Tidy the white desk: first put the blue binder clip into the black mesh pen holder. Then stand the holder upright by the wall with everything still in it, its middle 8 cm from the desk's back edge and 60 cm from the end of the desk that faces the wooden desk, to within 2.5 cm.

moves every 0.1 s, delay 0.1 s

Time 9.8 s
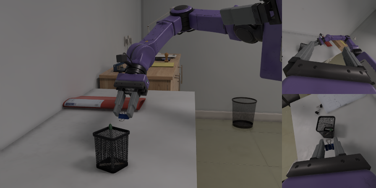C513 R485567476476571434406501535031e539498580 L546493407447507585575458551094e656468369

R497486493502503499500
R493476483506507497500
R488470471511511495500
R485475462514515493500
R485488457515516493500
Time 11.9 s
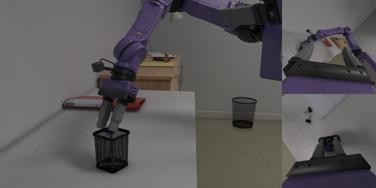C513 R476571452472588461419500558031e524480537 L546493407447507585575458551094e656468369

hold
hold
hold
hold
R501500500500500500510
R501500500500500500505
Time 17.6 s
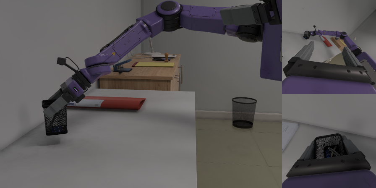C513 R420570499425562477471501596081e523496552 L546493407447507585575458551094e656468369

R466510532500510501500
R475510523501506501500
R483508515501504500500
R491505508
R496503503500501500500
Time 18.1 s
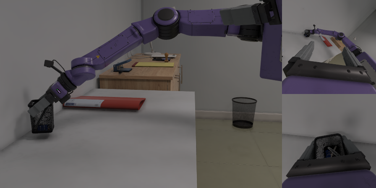C513 R406574512422562488485500599081e520503542 L546493407447507585575458551094e656468369

hold
hold
hold
R501505500
R501511500
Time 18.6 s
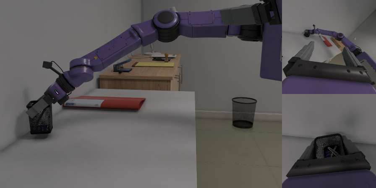C513 R405575513422562489486500599081e520505541 L546493407447507585575458551094e656468369

R501514500
R500514500
hold
R501505500
R501501500
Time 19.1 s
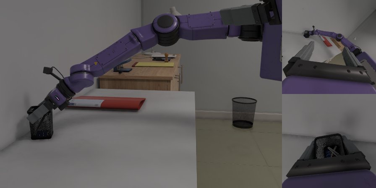C513 R405580513422562489486500599081e520508540 L546493407447507585575458551094e656468369

hold
hold
hold
R499501500500500500513
hold
hold
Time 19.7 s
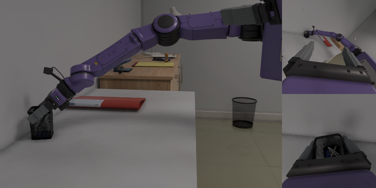C513 R405580513422562489486500599094e520508539 L546493407447507585575458551094e656468369

hold
R503493500
R510483501
R518472503
R526465504
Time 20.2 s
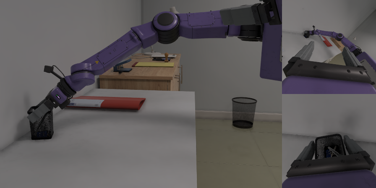C513 R406577513422562489486500599094e520506541 L546493407447507585575458550094e656468369

R534462505e516460545
R541462505e522466551
R547465506e527476555
R551468506e531490558
R548473505e530499551
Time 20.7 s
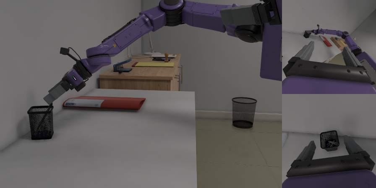C513 R421562516422561489486500599094e527491559 L546493407447507585575458550094e656468369

R540479503e526507541
R528486501
hold
hold
hold
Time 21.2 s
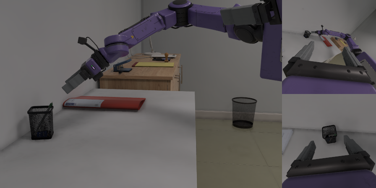C513 R434555517422562489486500599094e536493576 L546493407447507585575458550094e656468369

hold
hold
hold
hold
hold
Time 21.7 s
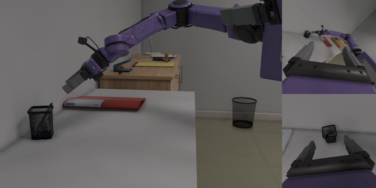C513 R435555517422562489486500599094e536493576 L546493407447507585575458551094e656468369

hold
hold
hold
hold
hold
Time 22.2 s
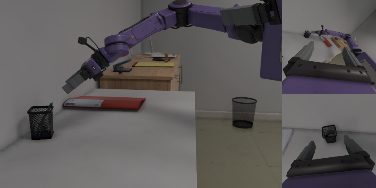C513 R435555517422562489486500599094e536493576 L546493407447507585575458551094e656468369

done
